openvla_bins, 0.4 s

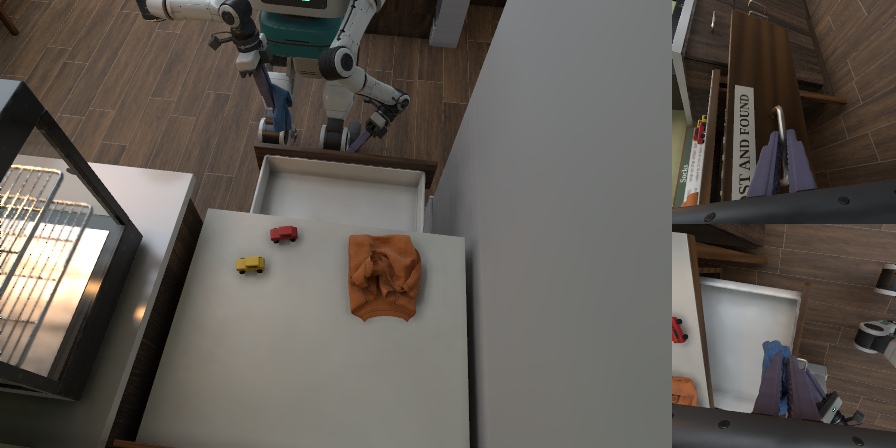R -184 -348 1254, 21 62 75, 14 -78 61, 8. L 36 -230 1512, -68 73 4, 5 -2 100, 9. Base. Camera 1829, 1 -50 -87

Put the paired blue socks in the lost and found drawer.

128 128 128 128 128 128 9 129 121 132 127 127 126 0 128 128 128
